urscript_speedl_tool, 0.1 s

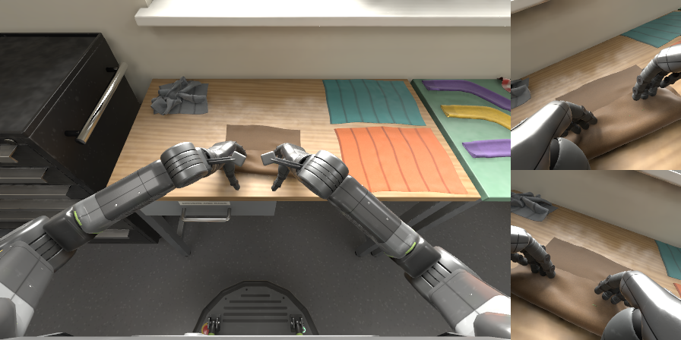R 58 525 356, -33 94 10, 11 -7 99, 90, tips 15 -6 124, 22 99 125, 4 99 125, -13 99 122, -28 99 105. L -45 529 361, 34 94 3, -11 7 -99, 90, tips 15 5 124, 21 -99 126, 4 -101 126, -12 -100 121, -28 -98 106. Base. Head 0 52. Camera 1339, 0 83 56, 100 0 0

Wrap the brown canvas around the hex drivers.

speedl(in_tool([0.012, 0.001, -0.032, 0.00, 0.00, 0.00]), a=5) # right
rq_move(16) # right
set_thumb([0.000, 0.000, 0.000]) # right
set_index([0.000, 0.000, 0.000]) # right
set_middle([0.000, 0.000, 0.000]) # right
set_ring([0.000, 0.000, 0.000]) # right
set_little([0.000, 0.000, 0.000]) # right
speedl(in_tool([0.019, -0.002, -0.027, 0.00, 0.00, 0.00]), a=5) # left
rq_move(15) # left
set_thumb([0.000, 0.000, 0.000]) # left
set_index([0.000, 0.000, 0.000]) # left
set_middle([0.000, 0.000, 0.000]) # left
set_ring([0.000, 0.000, 0.000]) # left
set_little([0.000, 0.000, 0.000]) # left
set_base([0.000, 0.000, 0.00])
set_head([0.00, 0.00])
